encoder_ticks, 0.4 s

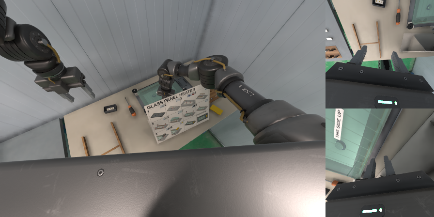R joints 76 -2 -110 54 -66 -1 -10, 569 -57 923, -1 0 -100, -37 -93 0, 25. L joints 132 46 -119 135 -72 22 4, 391 300 1248, 0 0 -100, 16 -99 0, 70. Torso joints 922. Base. Camera 118 -6 1601, 49 -3 -87, -6 -100 0
2909,2029,798,2666,1294,2042,1935,25,3549,2573,693,3589,1228,2295,2099,70,922,0,0,2048

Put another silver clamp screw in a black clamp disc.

2905,2011,789,2622,1296,2062,1914,25,3541,2573,688,3571,1226,2293,2080,70,922,19,0,2052
